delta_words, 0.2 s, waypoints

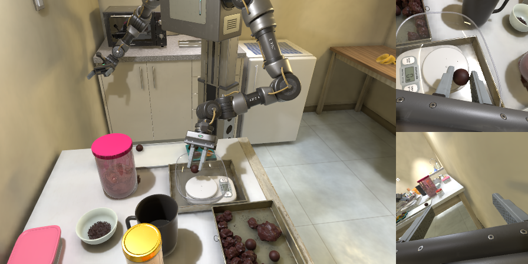R -576 559 1459, -12 7 -99, -96 23 14, 110. L -4 612 721, -22 72 -66, -95 0 32, 30. Base. Camera 711, 1 54 84, 100 -1 0

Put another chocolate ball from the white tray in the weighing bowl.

R left 1 near 1 L right 18 down 25 near 13 ccw 1 close 1 B500500500
